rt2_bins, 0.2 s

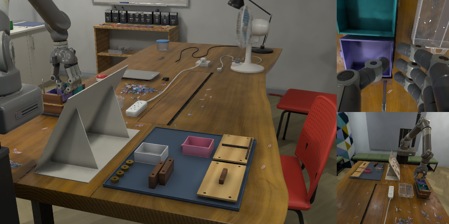R 621 138 117, 0 -5 -100, 0 -100 5, 9, tips 0 -18 176, 30 15 178, 0 14 178, -30 14 178. Base. Camera -765 -787 609, 89 30 -35, 32 -95 0

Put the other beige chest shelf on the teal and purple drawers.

0 128 127 159 128 128 128 170 128 115 129 128 140 128 128 140 128 128 136 128 128 128 128
